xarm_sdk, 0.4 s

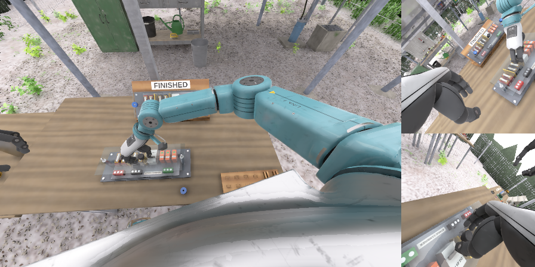R 379 136 95, 0 -1 -100, -6 100 -1, 39, tips 15 20 124, 21 74 125, 4 76 125. L 388 400 263, 0 0 -100, -87 50 -1, 35, tips 16 -23 124, 21 -72 125, 4 -75 125. Base. Head -18 57. Camera 111 -22 587, 52 -17 -84, -31 -95 0
right.set_servo_cartesian([378.6, 135.6, 95.2, -179.5, 0.0, -176.5])
right.set_gripper_position(347)
right.move_thumb(15.3, 20.4, 124.2)
right.move_index(21.1, 73.5, 125.1)
right.move_middle(3.8, 75.8, 125.2)
left.set_servo_cartesian([388.5, 400.5, 263.0, -179.6, -0.1, -120.0])
left.set_gripper_position(309)
left.move_thumb(15.8, -23.4, 123.6)
left.move_index(21.2, -72.0, 124.7)
left.move_middle(4.1, -74.6, 124.6)
base.move(0.0, 0.0, 0.0)
head.move(-17.9, 56.9)

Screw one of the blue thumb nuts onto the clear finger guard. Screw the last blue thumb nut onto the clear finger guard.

right.set_servo_cartesian([385.6, 97.3, 132.1, -179.6, 0.1, -183.8])
right.set_gripper_position(409)
right.move_thumb(15.3, 16.4, 124.2)
right.move_index(21.1, 77.5, 125.1)
right.move_middle(3.8, 77.7, 125.2)
left.set_servo_cartesian([388.4, 400.5, 263.3, -179.6, -0.1, -120.0])
left.set_gripper_position(398)
left.move_thumb(15.3, -16.1, 124.2)
left.move_index(21.2, -76.6, 125.0)
left.move_middle(4.3, -77.2, 124.9)
base.move(0.0, -0.1, 0.0)
